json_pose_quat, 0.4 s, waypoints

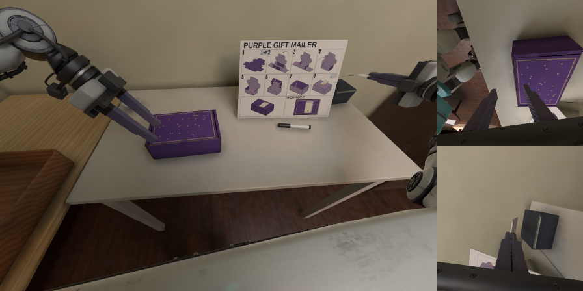R 591 -721 954, 96 -2 -26, -26 1 -97, 0. L 466 113 936, -14 -52 -84, 99 -5 -14, 60. Base. Camera 144 -14 1234, 61 -12 -79, -19 -98 0
{"right": {"position": [0.591, -0.721, 0.954], "rotation": [0.424, -0.555, 0.568, -0.435], "gripper": 0.000}, "left": {"position": [0.466, 0.113, 0.936], "rotation": [0.141, 0.680, 0.676, -0.244], "gripper": 0.060}, "base": [0.000, 0.000, 0.000]}

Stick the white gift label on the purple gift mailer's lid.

{"right": {"position": [0.509, -0.681, 0.964], "rotation": [0.415, -0.642, 0.538, -0.355]}, "left": {"position": [0.510, 0.095, 0.937], "rotation": [0.113, 0.700, 0.683, -0.178], "gripper": 0.022}}
